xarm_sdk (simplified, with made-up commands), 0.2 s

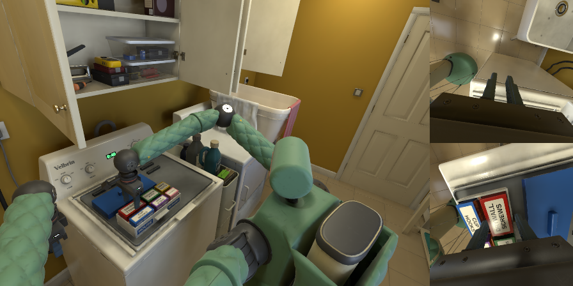R 527 388 104, 1 -1 -100, 96 29 1, 57. L 414 657 148, 0 0 -100, 96 28 0, 20. Base. Camera -169 602 785, 64 -60 -48, -64 -77 10
right.set_servo_cartesian([526.6, 388.3, 103.7, 179.7, 0.6, 106.6])
right.set_gripper_position(440)
left.set_servo_cartesian([414.4, 656.6, 148.2, -179.9, -0.2, 106.3])
left.set_gripper_position(157)
base.move(0.0, 0.0, 0.0)

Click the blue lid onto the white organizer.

right.set_servo_cartesian([562.6, 381.0, 112.3, 180.1, 0.2, 106.6])
right.set_gripper_position(417)
left.set_servo_cartesian([414.5, 656.5, 148.1, -179.9, -0.2, 106.3])
